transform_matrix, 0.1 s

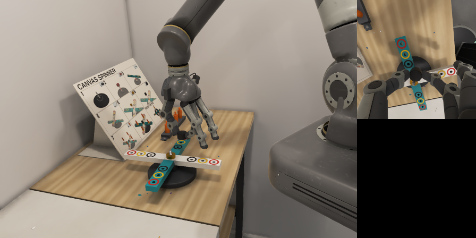R 492 117 127, 0 -1 -100, -97 -26 0, 25, tips 0 -27 175, 30 95 176, 0 21 177, -30 95 176. Base. Camera -157 606 508, 74 -55 -39, -61 -79 -6
matrix: 0.261 -0.965 0.004 0.492 -0.965 -0.261 -0.007 0.117 0.007 -0.002 -1.000 0.127; gripper: 0.025; thumb: 0.000 -0.027 0.175; index: 0.030 0.095 0.176; middle: 0.000 0.021 0.177; ring: -0.030 0.095 0.176
base: 0.000 0.000 0.000

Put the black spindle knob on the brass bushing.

matrix: 0.453 -0.892 0.005 0.486 -0.891 -0.453 -0.007 0.148 0.009 -0.002 -1.000 0.125; gripper: 0.011; thumb: 0.000 -0.009 0.168; middle: 0.000 -0.006 0.166
